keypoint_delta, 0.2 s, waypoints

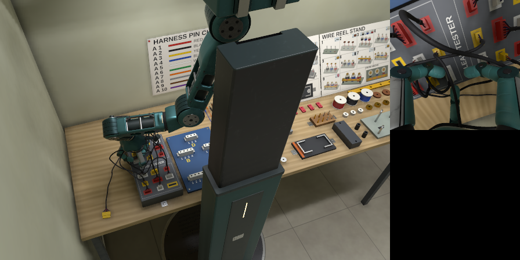R -203 1083 801, 10 99 -9, -50 -3 -87, 37, tips 0 -28 136, 23 13 137, -23 13 137. Base. Camera 1924, 1 75 67, 100 -2 0

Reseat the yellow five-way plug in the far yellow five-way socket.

R499498501503501502500500494t500500501i500500500m500500500
